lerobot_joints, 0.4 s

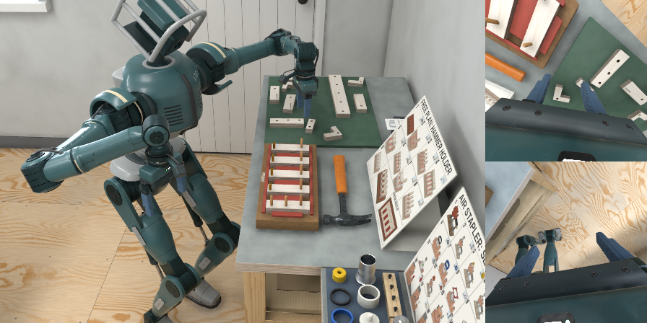R joints 108 78 -85 121 -75 107 -135, 343 -338 1043, 0 0 -100, 0 -100 0, 110. L joints 91 75 -73 120 99 -104 -83, 365 328 1007, 1 0 -100, -78 63 -1, 58. Torso joints 353. Base. Camera 1162 -1087 1899, -50 66 -56, 81 59 -3
{"right_j1.pos": 108.0, "right_j2.pos": 77.8, "right_j3.pos": -84.9, "right_j4.pos": 120.7, "right_j5.pos": -74.6, "right_j6.pos": 107.3, "right_j7.pos": -134.5, "right_grip.pos": 100, "left_j1.pos": 90.6, "left_j2.pos": 74.9, "left_j3.pos": -73.2, "left_j4.pos": 119.8, "left_j5.pos": 98.8, "left_j6.pos": -104.5, "left_j7.pos": -83.0, "left_grip.pos": 53, "t1.pos": 353.1, "forward.pos": 0.0, "left.pos": 0.0, "turn_left.pos": 0.0}

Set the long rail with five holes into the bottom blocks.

{"right_j1.pos": 108.0, "right_j2.pos": 77.8, "right_j3.pos": -84.9, "right_j4.pos": 120.8, "right_j5.pos": -74.6, "right_j6.pos": 107.3, "right_j7.pos": -134.5, "right_grip.pos": 100, "left_j1.pos": 88.5, "left_j2.pos": 87.5, "left_j3.pos": -71.6, "left_j4.pos": 112.8, "left_j5.pos": 96.2, "left_j6.pos": -105.7, "left_j7.pos": -84.0, "left_grip.pos": 65, "t1.pos": 353.1, "forward.pos": 0.0, "left.pos": 0.0, "turn_left.pos": 0.0}
